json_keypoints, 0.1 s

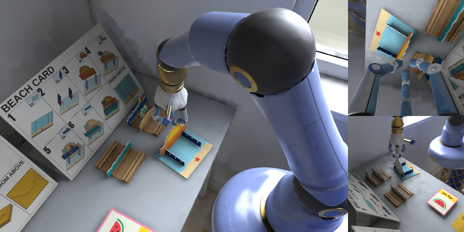R 468 9 140, 5 0 -100, 99 13 5, 17, tips 0 -17 146, 14 8 147, -14 8 146. Camera 112 352 796, 43 -43 -79, -71 -70 0
{"arm": {"points": [462.0, 9.5, 259.7, 450.2, 7.1, 138.9, 486.7, 11.8, 140.8], "thumb": [0.0, -16.7, 146.3], "index": [14.5, 7.9, 146.6], "middle": [-14.0, 7.8, 146.3]}}

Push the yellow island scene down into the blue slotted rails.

{"arm": {"points": [482.0, 20.9, 284.0, 466.3, 8.6, 163.4, 511.4, 15.8, 165.5], "thumb": [0.0, -20.2, 146.2], "index": [17.9, 10.4, 146.6], "middle": [-17.4, 10.3, 146.3]}}
